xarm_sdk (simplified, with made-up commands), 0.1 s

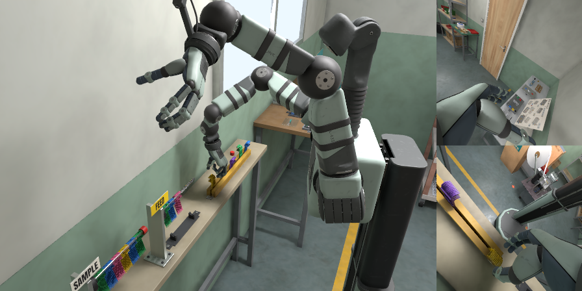R 479 -293 961, 41 -10 -91, -88 23 -42, 38, tips 12 14 104, 20 64 105, 5 64 105, -8 34 55. L 440 420 1549, 79 44 -43, 60 -71 36, 81, tips 13 10 103, 18 -89 104, 3 -89 105, -11 -90 102. Base. Camera 226 963 1774, 16 -86 -48, -98 -19 1
right.set_servo_cartesian([479.5, -292.5, 960.6, -155.1, 0.2, -104.5])
right.set_gripper_position(399)
right.move_thumb(12.2, 13.9, 104.4)
right.move_index(20.0, 64.4, 105.5)
right.move_middle(5.3, 64.4, 105.1)
right.move_ring(-8.1, 33.7, 55.2)
left.set_servo_cartesian([440.2, 419.7, 1549.1, 140.0, -55.7, 74.9])
left.set_gripper_position(850)
left.move_thumb(12.6, 10.3, 103.3)
left.move_index(17.8, -89.0, 104.3)
left.move_middle(3.3, -89.5, 105.3)
left.move_ring(-10.6, -90.1, 102.1)
base.move(0.0, 0.0, 0.0)

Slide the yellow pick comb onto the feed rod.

right.set_servo_cartesian([483.7, -294.5, 941.3, -154.9, 0.5, -104.5])
right.set_gripper_position(389)
right.move_thumb(12.2, 15.3, 104.5)
right.move_index(20.0, 64.2, 105.5)
right.move_middle(5.3, 63.5, 105.1)
right.move_ring(-8.1, 33.7, 55.3)
left.set_servo_cartesian([440.8, 419.5, 1549.0, 140.0, -55.7, 74.9])
base.move(0.1, 0.0, 0.0)
